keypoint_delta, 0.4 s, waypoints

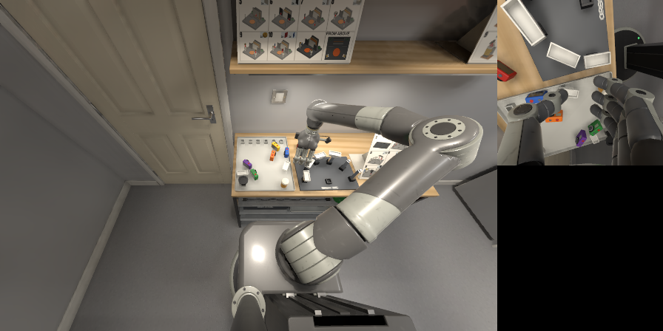R 288 736 537, -3 99 -14, -27 -14 -95, 43, tips 0 -34 176, 30 32 178, 0 32 178, -30 32 178. Base. Camera 896, 0 84 55, 100 0 0

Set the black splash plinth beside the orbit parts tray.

R365512464500501502498499494t500500500i500500500m500500500r500500500 B500500500
